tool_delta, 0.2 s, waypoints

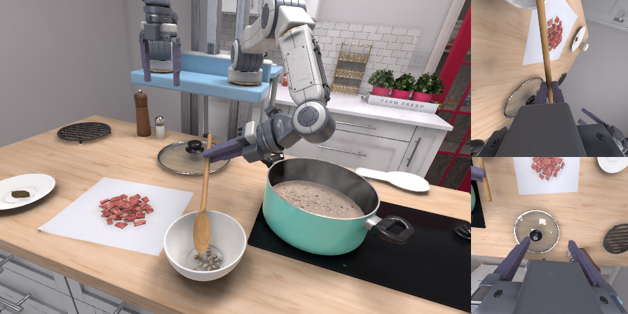R -192 142 707, 0 100 0, -95 0 31, 80. L -36 269 516, -79 52 33, -61 -73 -32, 11. Camera 1321, 4 46 89, 100 -8 0

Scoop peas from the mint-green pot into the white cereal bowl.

R500500500 L500500500500500500489
